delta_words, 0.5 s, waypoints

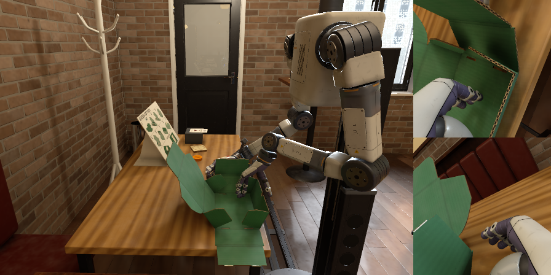R 61 559 1099, -16 29 -94, -98 -12 13, 93, tips 15 -8 124, 21 101 126, 4 100 126, -13 101 122, -28 99 105. L 192 560 936, 12 93 -34, 86 -27 -44, 96, tips 15 12 123, 21 -102 125, 4 -107 125, -12 -106 122, -29 -104 102. Base. Camera 1413, 0 33 95, 100 0 0

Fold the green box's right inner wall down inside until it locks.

R left 16 near 1 ccw 1 open 3t500496499i500505499m500506500r500506500l500506497 L left 16 down 3 near 54 ccw 9t501499500i500496499m500500500r500500500l500500500 B500500500
